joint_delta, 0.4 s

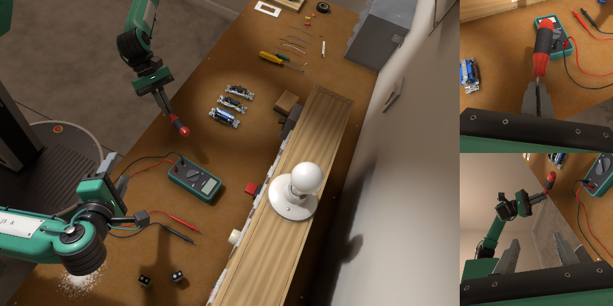R joints 64 23 -35 55 -64 103 -7, 702 -145 234, -33 88 -34, 44 -18 -88, 56. L joints 58 43 -67 113 -143 65 36, 653 136 109, 66 -26 -70, -49 -86 -13, 4. Torso joints 705. Camera 994 -384 895, -12 52 -85, 89 43 14

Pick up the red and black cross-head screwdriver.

R461483488579489438537500 L501563488538560382343496
